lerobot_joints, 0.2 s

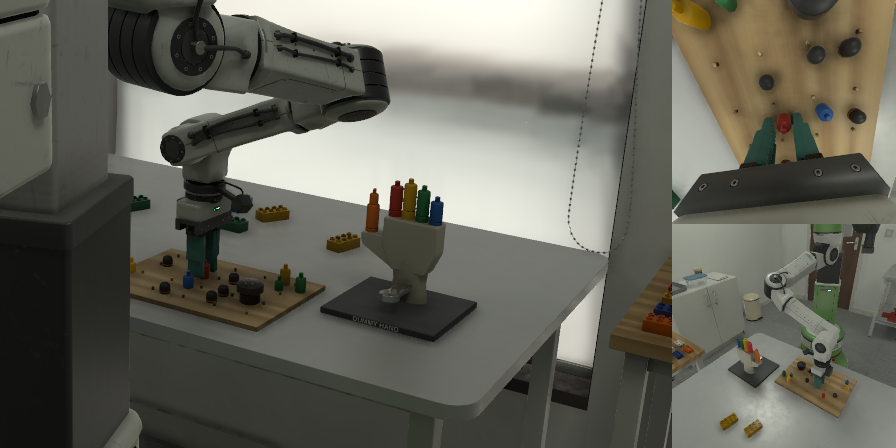R joints 35 79 -117 102 72 -66 3, 828 76 29, 0 0 -100, -94 34 0, 27. Torso joints 418. Base. Camera -857 -366 651, 95 12 -29, 15 -99 6
{"j1.pos": 35.0, "j2.pos": 79.4, "j3.pos": -117.1, "j4.pos": 102.0, "j5.pos": 72.4, "j6.pos": -66.4, "j7.pos": 3.2, "grip.pos": 29, "t1.pos": 418.4, "forward.pos": 0.0, "left.pos": 0.0, "turn_left.pos": 0.0}

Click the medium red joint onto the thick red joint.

{"j1.pos": 35.0, "j2.pos": 79.4, "j3.pos": -117.0, "j4.pos": 102.1, "j5.pos": 72.5, "j6.pos": -66.4, "j7.pos": 3.2, "grip.pos": 0, "t1.pos": 418.4, "forward.pos": 0.1, "left.pos": 0.1, "turn_left.pos": 0.0}
